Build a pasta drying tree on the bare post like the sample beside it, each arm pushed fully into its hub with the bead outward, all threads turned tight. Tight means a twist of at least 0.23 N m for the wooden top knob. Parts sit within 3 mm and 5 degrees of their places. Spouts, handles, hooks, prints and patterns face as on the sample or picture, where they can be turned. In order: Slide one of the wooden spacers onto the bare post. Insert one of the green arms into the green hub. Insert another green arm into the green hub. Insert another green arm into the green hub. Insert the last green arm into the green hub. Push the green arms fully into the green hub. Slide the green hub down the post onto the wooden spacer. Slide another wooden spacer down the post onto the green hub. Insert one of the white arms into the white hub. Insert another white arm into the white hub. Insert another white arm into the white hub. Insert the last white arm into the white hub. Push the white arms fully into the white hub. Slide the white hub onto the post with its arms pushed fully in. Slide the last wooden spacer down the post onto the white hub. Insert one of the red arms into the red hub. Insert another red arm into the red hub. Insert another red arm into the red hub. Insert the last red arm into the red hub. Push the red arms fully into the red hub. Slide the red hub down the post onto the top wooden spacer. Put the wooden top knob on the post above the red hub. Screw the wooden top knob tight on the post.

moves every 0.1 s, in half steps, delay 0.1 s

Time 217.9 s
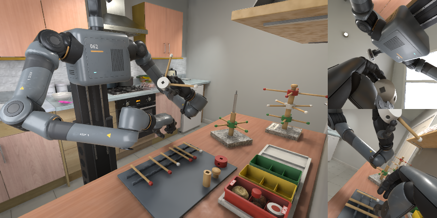C517 R503578413523588541573457553022t517528623i525566625m506566625r487540566e389544376 L501530439438476425549563440045t516487623i526425625m506425625r486457556e500546531

R512592528473498508500 L505504511486480473500
R511582524473498508500 L507506510486480473500
R509568516473498508500 L509508508486480473500t507458488
R507544510481498506500 L509508508488482472500
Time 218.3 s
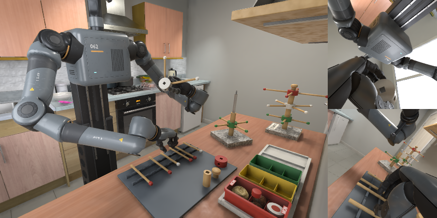C517 R505599418517596523574472561022t517528623i525566625m506566625r487540566e396545378 L502531441445480419569545443045t516487623i526425625m506425625r486457556e500544536

R504522505488498503500 L509508508488482472500
R501508502494500502500 L508508506486480473500
R498502501 L510508505486480473500
L510508505488480472500
